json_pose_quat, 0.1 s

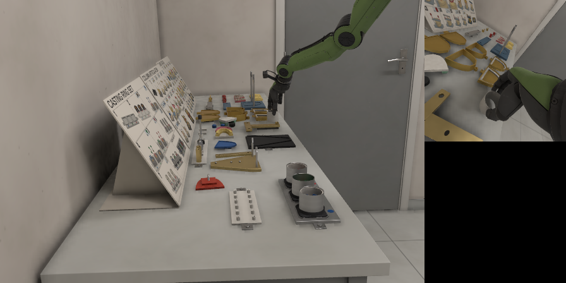R 510 -569 59, 11 4 -99, 33 -94 0, 42, tips 15 17 124, 24 75 126, 6 75 125, -10 40 62. Base. Camera 218 1015 406, 33 -90 -28, -94 -33 -4
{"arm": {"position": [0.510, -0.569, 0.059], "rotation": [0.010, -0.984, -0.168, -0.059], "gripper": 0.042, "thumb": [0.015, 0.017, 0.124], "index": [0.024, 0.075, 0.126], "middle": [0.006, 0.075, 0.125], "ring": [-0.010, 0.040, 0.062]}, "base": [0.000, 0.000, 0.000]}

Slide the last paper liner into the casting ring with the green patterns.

{"arm": {"position": [0.509, -0.566, 0.099], "rotation": [0.004, -0.990, -0.127, -0.053], "gripper": 0.027, "thumb": [0.016, 0.025, 0.123], "index": [0.024, 0.071, 0.125], "middle": [0.006, 0.071, 0.125], "ring": [-0.010, 0.040, 0.059]}}
